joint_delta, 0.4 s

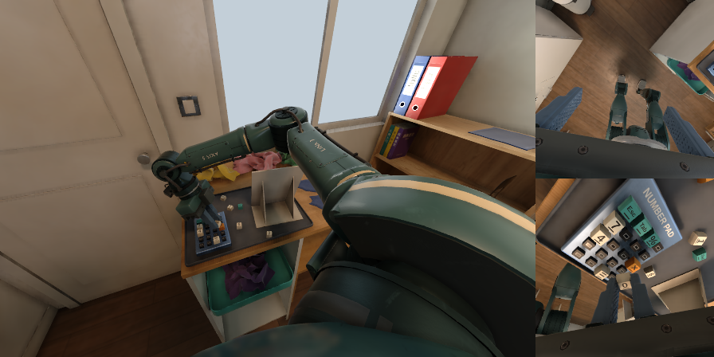R joints 95 35 -109 87 -79 96 15, 448 -226 79, -31 -23 -92, 59 -81 0, 18. L joints 137 42 -109 107 -53 94 -119, 380 170 335, 0 0 -100, 0 -100 0, 110. Torso joints 460. Base. Head -48 36. Camera 88 -65 503, 54 -60 -59, -74 -67 0

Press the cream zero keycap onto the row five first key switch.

R488513516475629412918498 L501499501498501501500500 T499
